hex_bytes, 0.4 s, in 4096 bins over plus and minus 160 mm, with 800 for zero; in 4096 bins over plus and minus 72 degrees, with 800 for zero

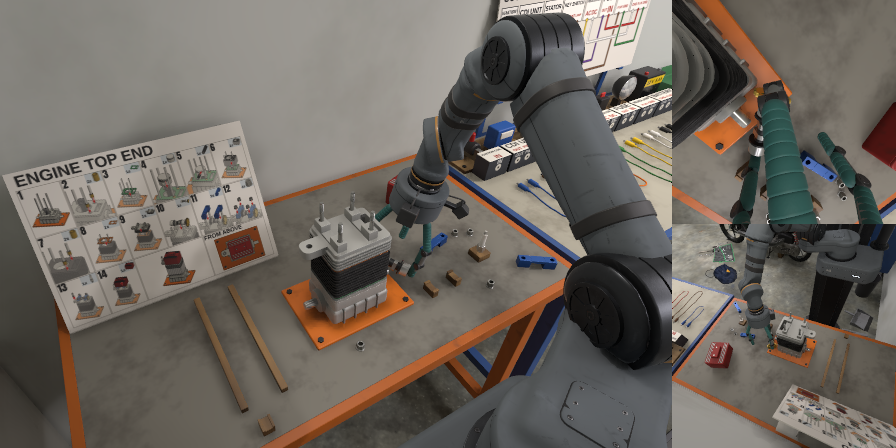R 136 648 675, -18 98 9, -55 -17 82, 108. Base. Camera 684, 1 65 76, 100 -2 0

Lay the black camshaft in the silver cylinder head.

80589C45E8008008003A3800800800
